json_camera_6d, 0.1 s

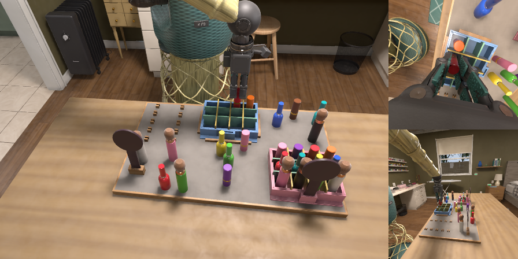R 140 -124 875, 5 70 71, -14 71 -69, 20. Camera 679, -5 -69 -72
{"arm": {"position": [0.140, -0.124, 0.875], "rotation": [0.988, 0.065, -0.137, -0.142, 0.712, -0.688], "gripper": 0.020}}

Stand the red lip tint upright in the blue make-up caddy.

{"arm": {"position": [0.141, -0.108, 0.892], "rotation": [0.988, 0.062, -0.140, -0.142, 0.712, -0.688], "gripper": 0.016}}
